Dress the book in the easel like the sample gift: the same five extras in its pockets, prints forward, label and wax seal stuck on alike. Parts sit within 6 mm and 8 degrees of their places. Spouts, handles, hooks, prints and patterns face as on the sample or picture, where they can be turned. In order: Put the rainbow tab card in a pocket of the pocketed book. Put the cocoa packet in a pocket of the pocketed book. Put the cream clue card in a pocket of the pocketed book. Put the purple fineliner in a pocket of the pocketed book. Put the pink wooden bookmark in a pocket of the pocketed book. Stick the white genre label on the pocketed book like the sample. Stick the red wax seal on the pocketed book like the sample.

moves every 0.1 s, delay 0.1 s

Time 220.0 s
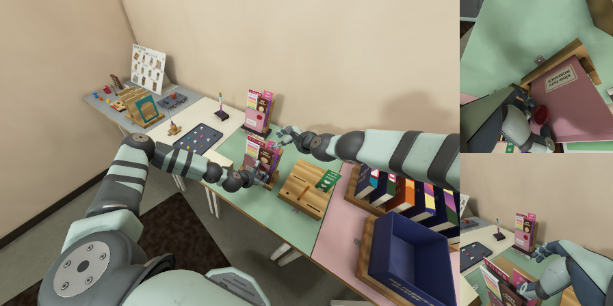C548 R543601354443575534547496588050t512508604i520570605m505571605r491534555e580528261 L534638348559500581460413530028t513489591i513433591m505463560r492467554e434583325

R499487496 L475499481i500494506m500500501r500500501
R502481492 L467497486t500503503
R509479486 L458494494
R517483480 L455492499t500501501
R525490474 L456493500
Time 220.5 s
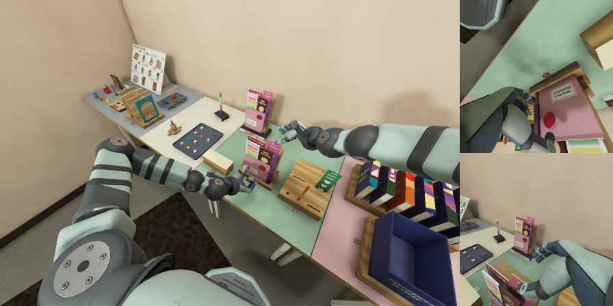C548 R545594351443575534547496588050t512508604i520570605m505571605r491534555e581523256 L518636341559500581460413530040t513496597i513424598m505463562r492466555e418582319

R531495470 L464494500
R533497469 L476496500
R530498471 L487499500
R527498475500500499500
R521498480
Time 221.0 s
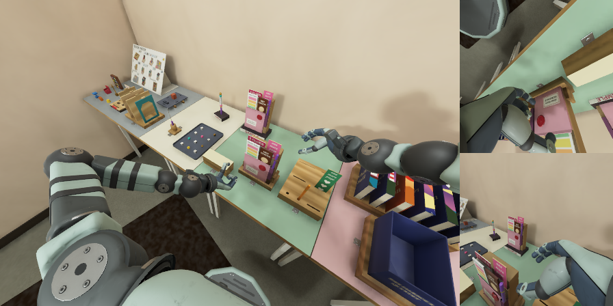C548 R560590337443575534547496588050t512508604i520570605m505571605r491534555e593521240 L502633342559500581460413530040t513497598i513424598m505463562r492466555e401579308

R513499486
R507500492
hold
hold
hold
